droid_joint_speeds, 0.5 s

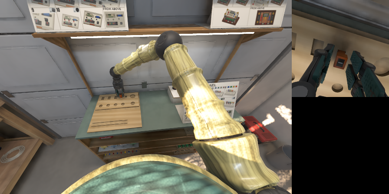R joints 112 -1 40 73 -46 -55 52, 847 104 900, 0 1 -100, -6 -100 -1, 36. Torso joints 668. Base. Head -10 44. Camera 131 -14 1520, 71 -12 -69, -17 -98 0

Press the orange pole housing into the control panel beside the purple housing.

[0.00, 0.00, 0.00, 0.00, 0.00, 0.00, 0.00, 0.92, 0.000, 0.000, 0.000, 0.000, 0.00, 0.00]
